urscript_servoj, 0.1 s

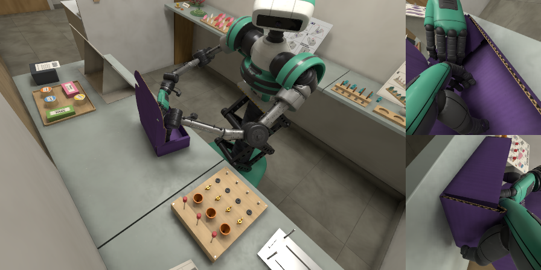R joints 35 41 -40 102 60 -35 -80, 593 -107 854, 81 3 -58, -4 100 0, 37, tips 15 19 124, 21 74 126, 4 67 126, -12 64 122, -28 66 109. L joints 55 14 -38 71 65 -78 -60, 577 23 837, 13 -1 -99, -4 100 -1, 66, tips 14 -4 124, 21 -85 125, 4 -86 125, -13 -88 122, -27 -88 110. Torso joints 237. Base. Camera 779 671 1574, -37 -57 -73, -89 45 11
servoj([0.6124, 0.7173, -0.6934, 1.7728, 1.0462, -0.6131, -1.3878]) # right
rq_move(157) # right
set_thumb([0.015, 0.019, 0.124]) # right
set_index([0.021, 0.074, 0.126]) # right
set_middle([0.004, 0.067, 0.126]) # right
set_ring([-0.012, 0.064, 0.122]) # right
set_little([-0.028, 0.066, 0.109]) # right
servoj([0.9597, 0.2472, -0.6666, 1.2327, 1.1410, -1.3556, -1.0487]) # left
rq_move(79) # left
set_thumb([0.014, -0.004, 0.124]) # left
set_index([0.021, -0.085, 0.125]) # left
set_middle([0.004, -0.086, 0.125]) # left
set_ring([-0.013, -0.088, 0.122]) # left
set_little([-0.027, -0.088, 0.110]) # left
set_torso([0.237])
set_base([0.000, 0.000, 0.0000])

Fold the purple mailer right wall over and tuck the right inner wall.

servoj([0.6130, 0.7247, -0.6929, 1.7633, 1.0688, -0.6033, -1.4094]) # right
rq_move(212) # right
set_thumb([0.016, 0.035, 0.121]) # right
set_index([0.021, 0.066, 0.124]) # right
set_middle([0.004, 0.063, 0.124]) # right
set_ring([-0.012, 0.065, 0.122]) # right
set_little([-0.028, 0.067, 0.109]) # right
servoj([0.9552, 0.2397, -0.6773, 1.2041, 1.1305, -1.3436, -1.0633]) # left
rq_move(83) # left
set_thumb([0.015, -0.007, 0.125]) # left
set_index([0.021, -0.086, 0.125]) # left
set_middle([0.004, -0.087, 0.125]) # left
set_little([-0.028, -0.090, 0.109]) # left
set_base([0.000, 0.000, -0.0004])
